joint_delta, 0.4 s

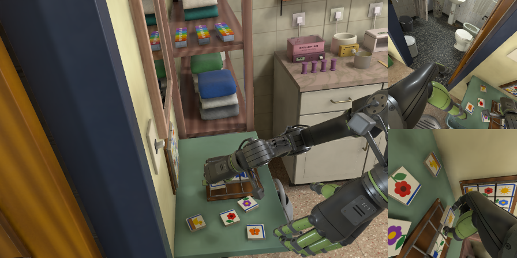R joints 36 39 -33 117 6 -104 15, 497 -325 50, 1 -58 -81, 100 2 0, 28, tips 15 17 124, 15 75 125, 7 45 63, -10 43 56, -22 42 51. L joints 108 39 -71 136 75 -94 155, 390 39 285, 29 -69 -66, -77 -58 27, 96, tips 15 12 123, 21 -106 124, 4 -106 125, -13 -107 122, -28 -104 102. Torso joints 397. Base. Camera 574 415 738, -3 -84 -54, -99 12 -12

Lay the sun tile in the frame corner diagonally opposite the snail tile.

R502475482473454464537485t501511499i501490499m500500501r500500500l500500500 L500500500501500500500500 B500500500
